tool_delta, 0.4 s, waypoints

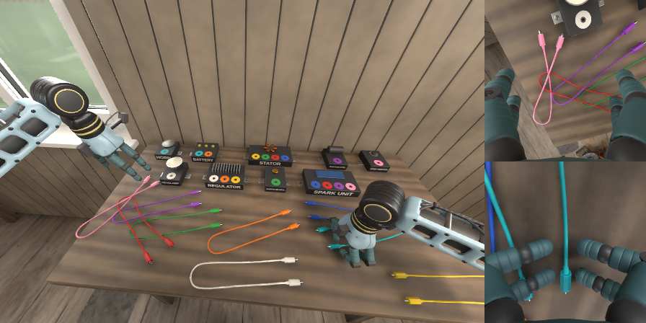R 292 533 219, 3 100 0, 9 0 -100, 22, tips 19 -19 109, 19 19 109, -19 19 109, -19 -19 109. L -340 366 383, 7 98 16, 91 0 -42, 112, tips 19 66 131, 19 -66 131, -19 -66 131, -19 66 131. Base. Camera 529, 0 68 74, 100 0 0

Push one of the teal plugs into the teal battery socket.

R500500505500500500501t500500500i500500500m500500500r500500500 L500500500500500500500i500500500m500500500 B500500500
